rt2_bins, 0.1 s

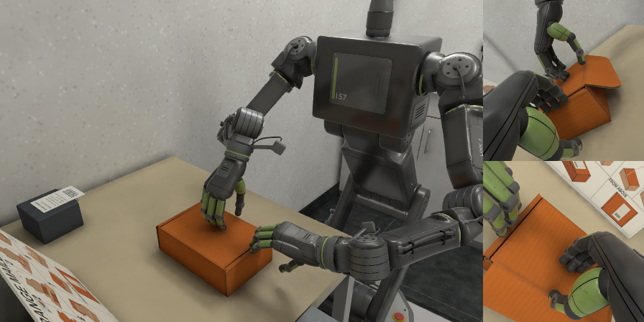R 512 -83 891, -10 1 -99, 99 3 -10, 38, tips 16 25 123, 21 81 125, 4 76 125, -13 83 121, -27 77 109. L 530 55 862, 8 -57 -81, -9 81 -58, 53, tips 15 -13 124, 21 -81 125, 3 -81 125, -13 -81 121, -28 -83 109. Base. Camera 1034 438 1402, -66 -61 -44, -67 74 -2

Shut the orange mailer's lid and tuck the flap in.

0 128 128 128 128 128 128 188 128 130 128 128 126 128 128 127 128 128 127 128 128 128 128 128 128 128 128 128 128 118 128 128 128 128 128 128 128 128 128 128 128 128 128 128 128 128 128 128
